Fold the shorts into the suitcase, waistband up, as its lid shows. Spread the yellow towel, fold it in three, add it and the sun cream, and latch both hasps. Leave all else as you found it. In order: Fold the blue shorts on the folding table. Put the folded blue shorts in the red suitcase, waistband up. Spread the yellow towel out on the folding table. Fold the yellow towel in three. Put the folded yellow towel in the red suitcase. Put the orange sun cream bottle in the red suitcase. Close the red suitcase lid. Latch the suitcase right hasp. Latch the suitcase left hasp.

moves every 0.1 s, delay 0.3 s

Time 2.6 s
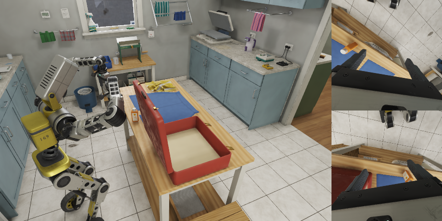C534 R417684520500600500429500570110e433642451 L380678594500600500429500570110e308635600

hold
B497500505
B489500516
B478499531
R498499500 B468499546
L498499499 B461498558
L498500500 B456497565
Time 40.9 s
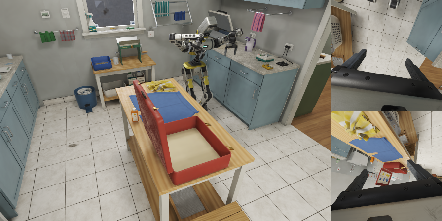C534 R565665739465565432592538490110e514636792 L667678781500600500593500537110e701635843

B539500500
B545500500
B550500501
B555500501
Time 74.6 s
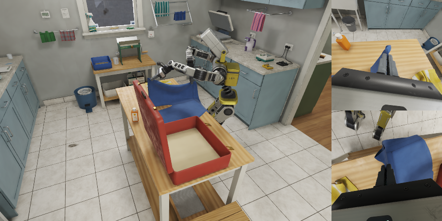C534 R554706667510597476539474411004e556657751 L463682638419559498498500600004e556647585

R498500509500503500500e503495510 L494500519500503500500 B500500519
R498500510500503499500e503495510 L494499521500503500500 B500500520
R498499510500504500500e502499510 L495499522500504500500 B500500520
R498499510500504500500e502499511 L494500523500504501500 B500500521
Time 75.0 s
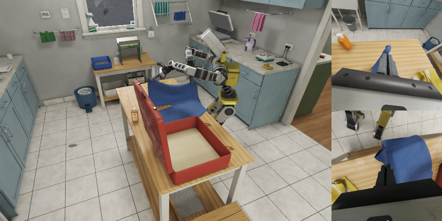C534 R554706666510597476539474412004e553656751 L464682636419559497497500600004e558646586

R498500510500504500500e502499512 L493500524500504501500 B500500521
R497500511500504500500 L493500524500505500500 B500500522
R497500511500504500500 L494500525500505500500 B500500523
R498500512500504500500 L493500525500504500500 B500500523
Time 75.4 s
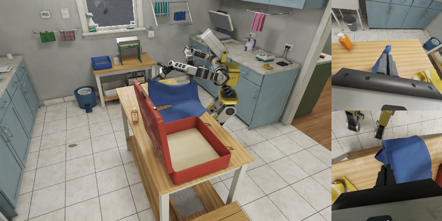C534 R554706666511597476539474412004e549655751 L464682636419558497496500600004e560644587

R498500512500505500500 L493499526500504500500 B500500524
R497500512500505499500 L493500527500505500500e490496517 B500500524
R497500512500504499500 L493500527500505500500 B500500524
R498500513500504500500 L492499527500505501500 B500500524
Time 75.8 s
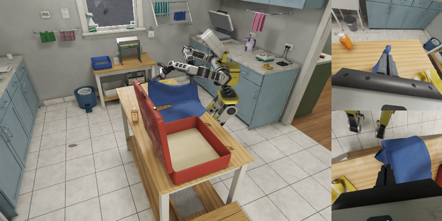C534 R554706666510597476540474412004e545655750 L464682635419559497496500600004e562644589

R497500513500505500500 L492500528500505501500 B500500524
R497500512500505500500 L492500528500505500500 B500500524
R497500512500505500500 L493499528500505500500 B500500524
R497499513500505500500 L493499527500505500500 B500500524
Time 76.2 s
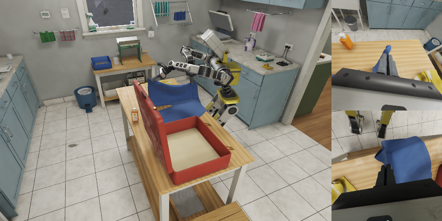C534 R554706665511597477540474412004e541655750 L464682635419559496496500600004e564644591

R497500513500505500500 L492500528500505500500 B500500524
R497500513500505500500 L492500528500505500500 B500500524
R497500512500504500500 L492500527500505501500e491499518 B500500523
R497500512500504500500 L493500527500505501500 B500500523
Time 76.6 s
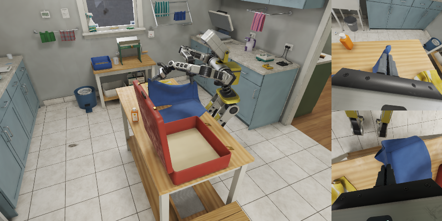C534 R554706665511597477540474412004e537655750 L464682635419559497496500600004e566645594

R497500513500505500500 L493499527500504500500 B500500522
R497499512499505500500 L493500527500504500500 B500500522
R498499512499504500500 L493500526500505500500 B500500521
R498500511500504500500 L493500525501505500500 B500500520
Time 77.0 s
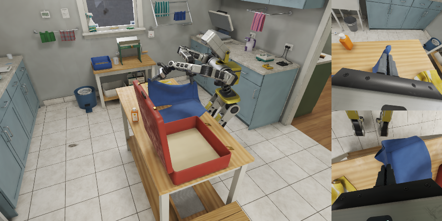C534 R554706665511597477540474412004e535655749 L464682635419558497496500600004e568645596

R498500511500504500500 L493500524500504500500 B500500519
R498500511500504500500 L493499524500504501500 B500500519
R498500510500504500500 L494499523500504501500 B500500518
R498500509500504499500e504496511 L494500521500504500500 B500500517
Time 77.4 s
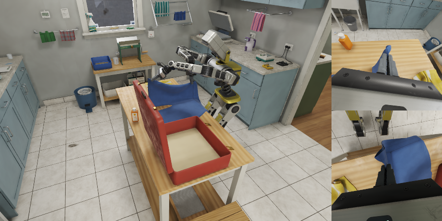C534 R554706666510597476539474412004e531656749 L464682636419559497497500600004e570647600

R498500510500503499500e504497511 L494500521500504500500 B500500516
R498499510500503500500 L495500520500503500500 B500500515
R498500509500503500500 L495500519500503500500 B500500514
R498500507500503500500 L495500517500503500500 B500500513
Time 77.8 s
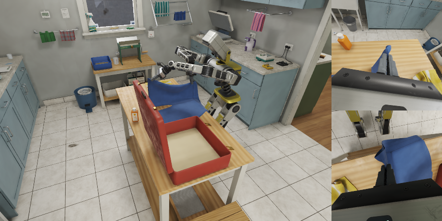C534 R554706666511597476539474412004e529655749 L464682637419559498497500600004e571648603

R498500507500503500500 L496500516500503501500 B500500511
R498500507500503500500 L496499515500503501500 B500500510
R499500506500502500500 L496499514500502500500 B500500509
R499500505500502500500 L497500512500502500500 B500500508
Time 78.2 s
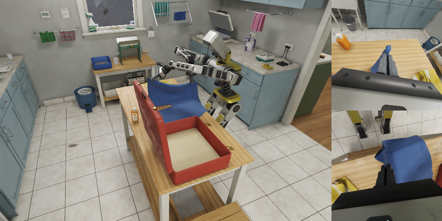C534 R554706667511597476539474411004e527655749 L463682638419559498497500600004e571649605

R499499505500502500500 L498500510500502500500 B500500506
R499499504500502500500 L497499509500502500500 B500500505
R500500504 L498500508 B500500504
R500500503 L498500506 B500500503
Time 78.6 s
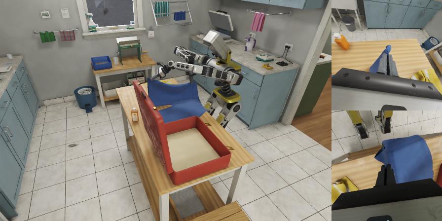C534 R553706667510597476538474411004e526655749 L463682639419559499499500600004e572651608

R500500502499501500500 L499500505500501500500
L499500504
R499500502 L499500503
hold
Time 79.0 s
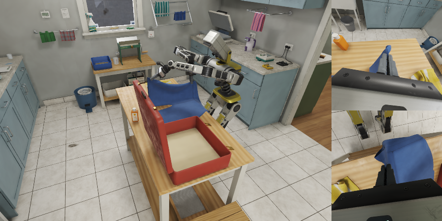C534 R553706668510597476537474411004e526656750 L463682641419559499499500600004e572651610

hold
hold
L500500500
hold
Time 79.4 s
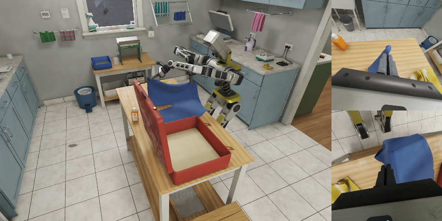C534 R553706669510597476537474411004e526656751 L462682642419559500500500600004e571652610

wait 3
L500499499
R502498497501500500500 L502496494500499500500
R503496493502500501500 L504494489500498501500
R504495491502500501500 L506493486500498501500
R504495491502500501500 L506493485500498500500
R504495490502500501500 L506492483500497500500
